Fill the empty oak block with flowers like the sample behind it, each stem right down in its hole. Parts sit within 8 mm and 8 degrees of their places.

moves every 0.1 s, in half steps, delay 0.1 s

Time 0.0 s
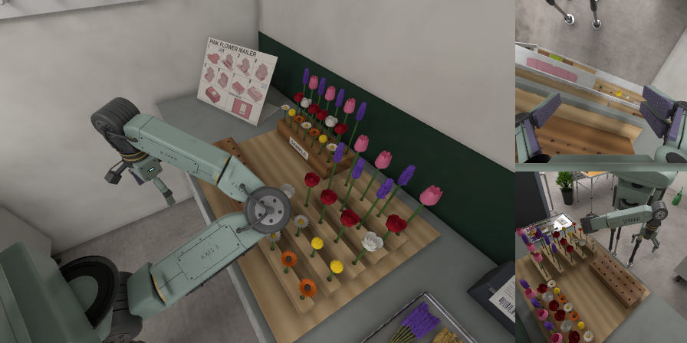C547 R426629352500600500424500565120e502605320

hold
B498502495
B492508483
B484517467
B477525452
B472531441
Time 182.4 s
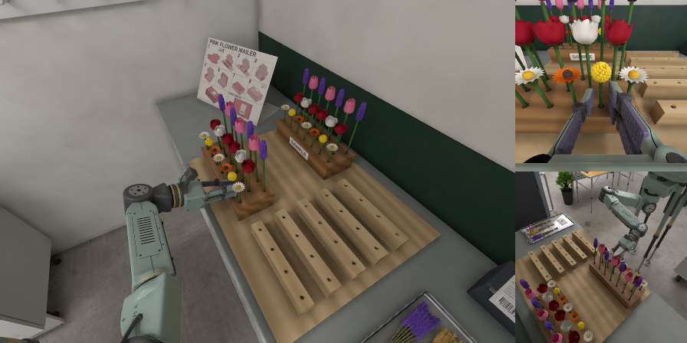C547 R476635360582534545548501412024e461600250

R435476463
R425472460e490472501
R422470456498502501540
R430472462498502501540
R443476468500500500540
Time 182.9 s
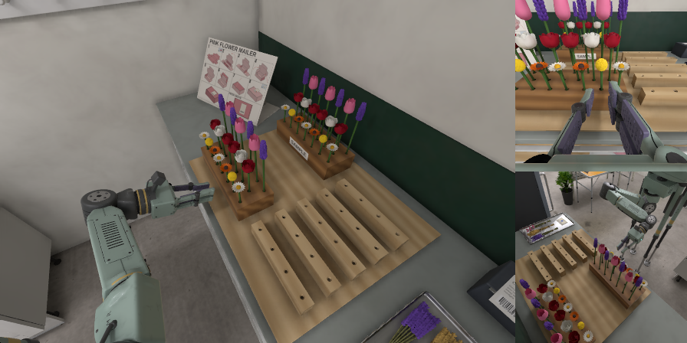C547 R459628351582534546548501412024e459594249

R461484477500500500539
R477490487
R487496494
hold
hold
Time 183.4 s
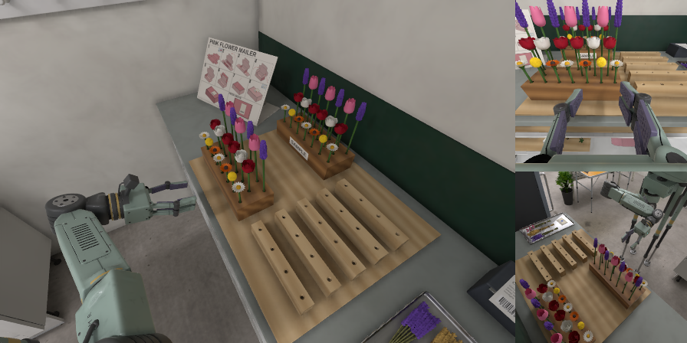C547 R448623345582534545548500412061e458591251

hold
hold
hold
hold
hold
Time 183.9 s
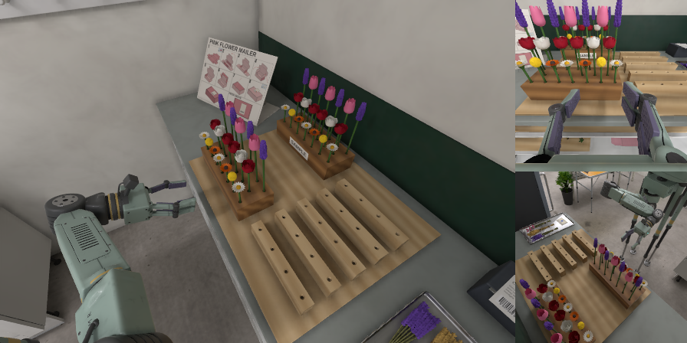C547 R448623345582534545548500412070e458591251

hold
hold
hold
hold
hold
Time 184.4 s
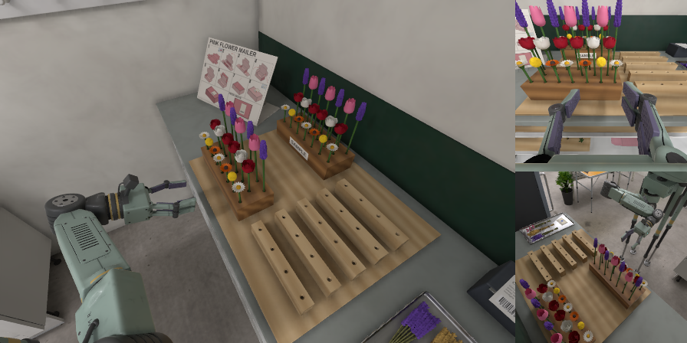C547 R448623345582534545548500412070e458591251

done
